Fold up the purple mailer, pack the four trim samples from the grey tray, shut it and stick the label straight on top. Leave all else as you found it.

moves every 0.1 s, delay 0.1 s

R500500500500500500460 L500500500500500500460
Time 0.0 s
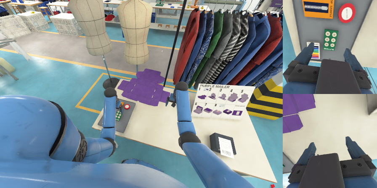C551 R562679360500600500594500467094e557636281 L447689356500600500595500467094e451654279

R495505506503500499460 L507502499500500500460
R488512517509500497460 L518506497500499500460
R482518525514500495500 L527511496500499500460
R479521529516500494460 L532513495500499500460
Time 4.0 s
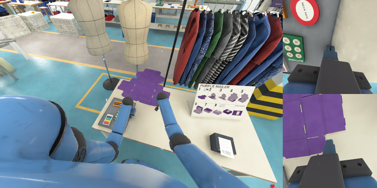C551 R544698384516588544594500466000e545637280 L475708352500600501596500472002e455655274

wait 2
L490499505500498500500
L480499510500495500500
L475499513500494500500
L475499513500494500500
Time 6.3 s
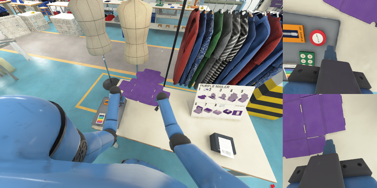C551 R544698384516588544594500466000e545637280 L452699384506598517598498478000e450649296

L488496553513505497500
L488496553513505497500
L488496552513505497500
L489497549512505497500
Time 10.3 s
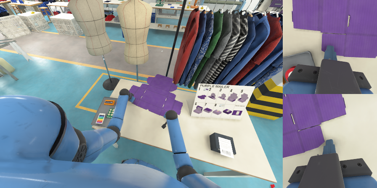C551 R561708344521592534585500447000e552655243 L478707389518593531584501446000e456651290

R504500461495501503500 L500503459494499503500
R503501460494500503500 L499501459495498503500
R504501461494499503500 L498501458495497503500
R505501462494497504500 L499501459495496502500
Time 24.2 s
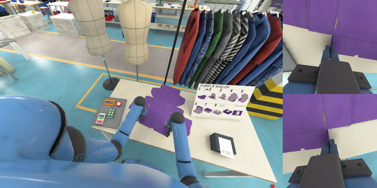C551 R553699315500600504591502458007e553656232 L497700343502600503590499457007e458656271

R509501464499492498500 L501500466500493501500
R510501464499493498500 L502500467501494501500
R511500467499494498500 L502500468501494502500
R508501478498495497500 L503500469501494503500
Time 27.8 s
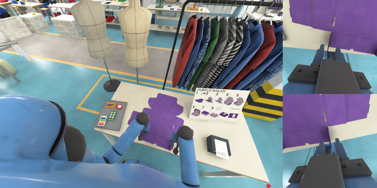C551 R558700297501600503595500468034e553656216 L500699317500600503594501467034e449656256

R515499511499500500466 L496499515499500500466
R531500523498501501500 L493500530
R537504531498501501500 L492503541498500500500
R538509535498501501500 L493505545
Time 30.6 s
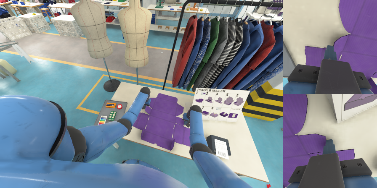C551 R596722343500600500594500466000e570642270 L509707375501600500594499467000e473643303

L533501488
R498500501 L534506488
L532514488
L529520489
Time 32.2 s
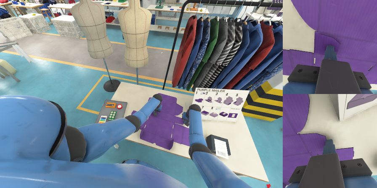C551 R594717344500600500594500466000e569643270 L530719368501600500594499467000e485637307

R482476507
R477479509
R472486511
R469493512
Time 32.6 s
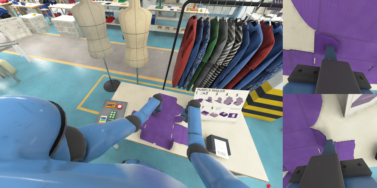C551 R587706347500600501594500466000e566643271 L531719368502600500594499467000e485637307

R466504513
R467508515
R469515513500500501500
R472521512
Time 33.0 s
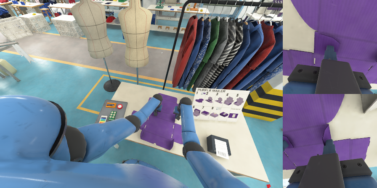C551 R572709352499600501594501466000e561642273 L531719368502600500594498467000e485637306

R479526509
R486526507
R494516504
R499505503
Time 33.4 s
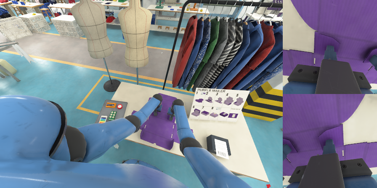C551 R565719354499600500594501466000e559639277 L531719367502600500594498467000e485637306

hold
hold
R501502502
R503501501 L498508500
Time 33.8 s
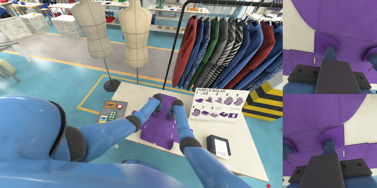C551 R565719354498600501594502466000e559639278 L531719368502600500594498467000e485637307

R514493498 L488500504
R526486493 L475490508
R534484488 L465481512
R537485483 L460478512
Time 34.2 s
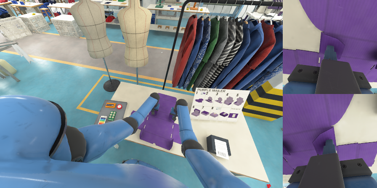C552 R574714350498600501594502467000e561642271 L521715369502600499594498467000e478641303

R538489478 L456484510
R538495474 L453492507
R533501469 L453499499
R528505465 L454504491
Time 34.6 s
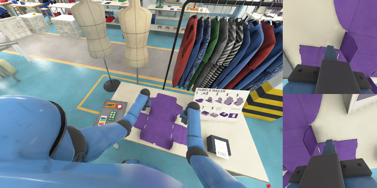C551 R590711339498600501594502467000e566646263 L502711373502600499594498467000e469646299

R524507462 L455507486
R522507460 L455507483
R521508459 L456507481500500500500
R521508460 L457508482
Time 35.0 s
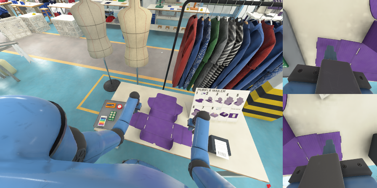C551 R601714322498600501594502467000e566652250 L482714365502600500594498467000e459651288

R520507463 L460508484
R517506469 L466506487
R510504482 L480504492
hold
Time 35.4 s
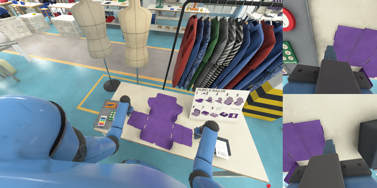C551 R608717309498600501594502467000e565654242 L468716360503600500594497467000e455654281

hold
hold
hold
R499508501500501500500 L499508501
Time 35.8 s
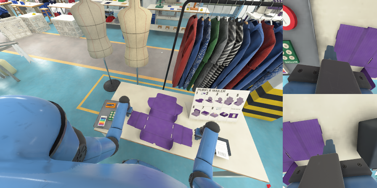C551 R608717309498600501594502467000e565654241 L467717360502600499594498467000e455654281

R498515502 L499515503500501501500
R498513502 L501512502
R496507502 L503506500
R492503503 L506503497
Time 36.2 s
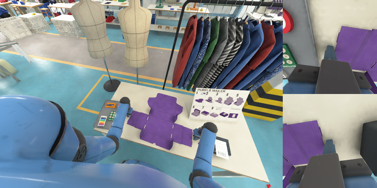C551 R607722310498600500594502466000e565654242 L468721360501600499594499466000e455654282

R488500504 L509501496
R490500503 L507500497
R494499502
R494496502
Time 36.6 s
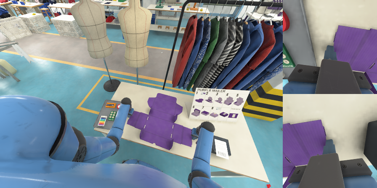C551 R604721311500600500594500465000e564654242 L469722360500600500594500466000e455654282

R494491502
R492483502
R488476504 L504500498
R483474506
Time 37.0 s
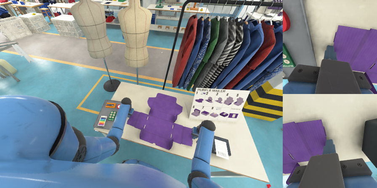C551 R603714311500600500594500465000e563654242 L469722360500600500594500466000e455654282

R478477507 L504500499
R472483509
R467491511 L503500500
R466503512
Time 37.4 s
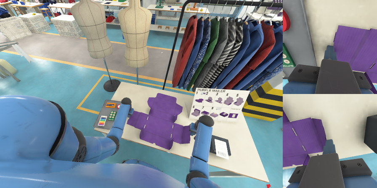C551 R593705316500600500594500465000e562654243 L470722360500600500594500466000e456654282

R470515510
R488523504 L501500500
R506531498
R511532495
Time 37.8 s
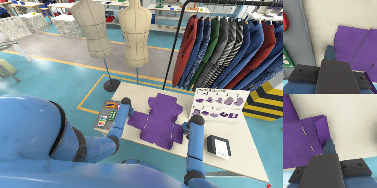C551 R587714317498600500594502466000e560654242 L470722360501600499594499466000e456654282

R508527496 L500500500
R504516498
hold
hold
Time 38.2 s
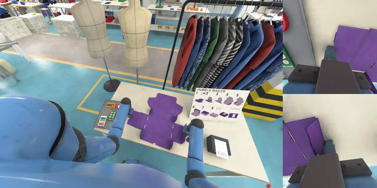C551 R589722316498600500594502466000e560654242 L469722360501600499594499466000e455654282

hold
R497501501 L502500499
R494500502 L504500498
R493500502500500500500
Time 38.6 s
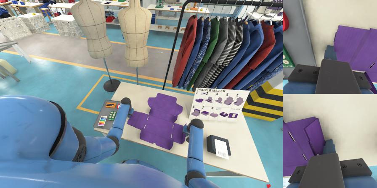C551 R588722316498600501594502466000e560654242 L470722360501600500594499466000e455654282

R494497502 L503500499
R493487502 L503500499
R491477503 L503500499
R485471506 L502500499
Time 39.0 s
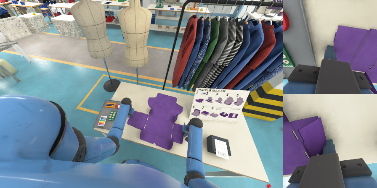C551 R586717316500600500594500466000e559655241 L469722360500600500594500466000e455654281

R478470509
R471474511
R465481513 L503501499
R462492514 L502501499
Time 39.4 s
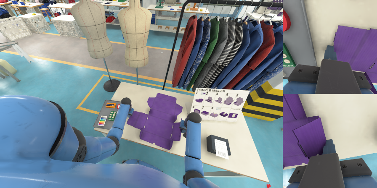C551 R576705321499600500594501466000e558654244 L469722360500600500594500466000e456654282

R467498513 L501500500
R480499508
hold
hold
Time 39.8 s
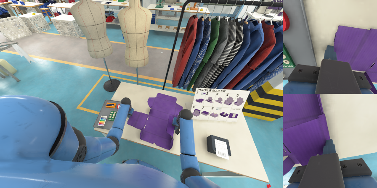C551 R567704324499600500594501466000e556654245 L469722360501600499594499466000e455654281

hold
R500500500
R502500499
R511502495
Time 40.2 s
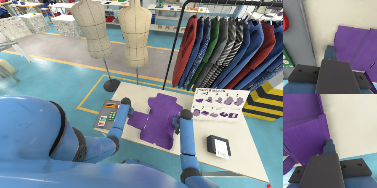C551 R567704324498600500594502466000e556654245 L469722360501600499594499466000e455654281

R522503490
R529503487
R533503486500501500500
R532501487
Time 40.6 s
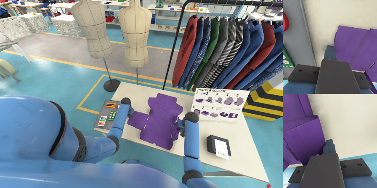C551 R579706319498600501594502465000e558655242 L469722360501600499594499466000e455654282

R528497489
R516481493503500498500
R505464498507499497524
R498454501509497496500
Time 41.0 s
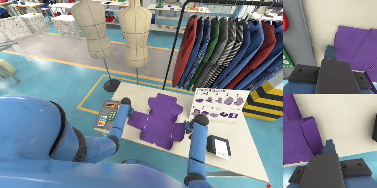C551 R586698316500600506594502465000e559655239 L469722360501600499594499466000e455654281

R492454503509494495500
R480470507505486495500
R468488512501477496500
R463497515499473496500
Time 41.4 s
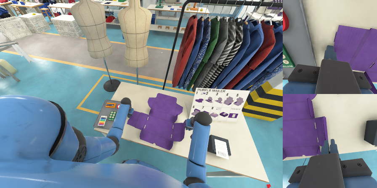C551 R579684319504599515599498486022e557655238 L469722360501600499594499466000e455654282

R463500515498473495540
R463501514498473495540
R462502514498473496540
R461505514498474497538
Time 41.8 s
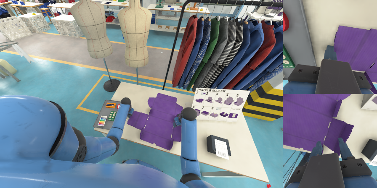C551 R562685325506599514596490528067e554655242 L469722360501600499594499466000e455654281

R461508513498474497500
R466514511497473498500
R473522509496473499500
R483532506495474500500
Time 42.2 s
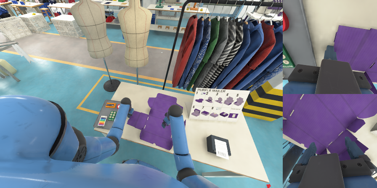C551 R547691330504599511576489564090e551654247 L470722360501600499594499466000e455654281

R491541502494474501500
R495545500494474501500
R497544500495475501500
R498540500496481501500
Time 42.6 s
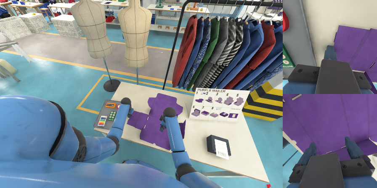C551 R544711331501600503545497589090e551653250 L469722360501600499594499466000e455654281

R499534500497488500500
R499522500
R499512500500499500500
R500510500
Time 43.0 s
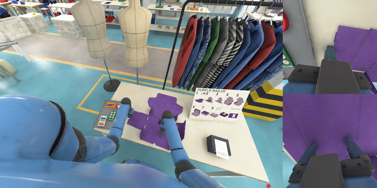C551 R544721331501600500535500594090e551652252 L470722360501600499594499466000e455654281

R500512499
R501513499500500500500
hold
hold
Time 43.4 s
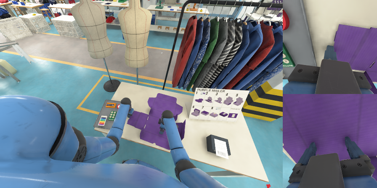C551 R544721333500600500535500594090e551652254 L470722360501600500594499466000e456654283

hold
L503501501
L504501501
L505501500
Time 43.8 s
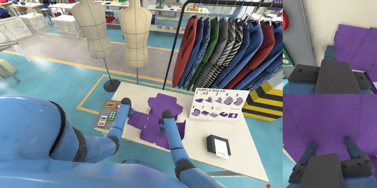C551 R544721332500600500535500594090e551652254 L470722360501600500594499466000e456654283

R500513499 L506499500
L506496500
L506492500
L509485499
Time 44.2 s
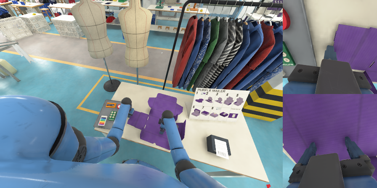C551 R544721332500600500535500594090e551652254 L470719360500600500594500466000e456654282

L513477497
L518475495499501498500
L523479494
L530485491
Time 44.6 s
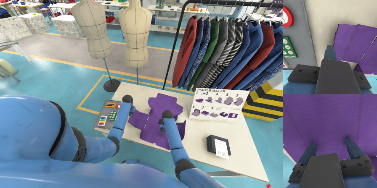C551 R544721332500600500535500594090e551652254 L476708358500600500594500466000e457654281

L535491489
L536504489
L531517491
L513529498
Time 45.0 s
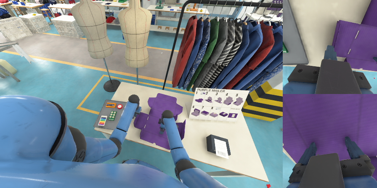C551 R544721333500600500535500594090e551652255 L489707353501600500594499466000e459654280

L495533504
L489533505
L492528504
L497517503
